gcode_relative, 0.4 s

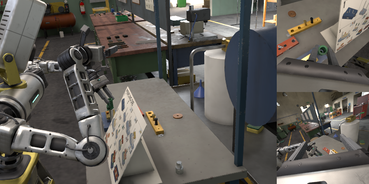R 362 86 476, 38 92 -7, 92 -38 -4, 110. L 346 341 161, 53 -40 -75, -60 -80 1, 30. Base. Camera 464 -978 703, 2 93 -37, 99 -6 -9

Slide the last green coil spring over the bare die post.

T2 G91 G1 X-0.1 Y-0.3 Z-16.5 A0.0 B0.0 C0.0 S19.8
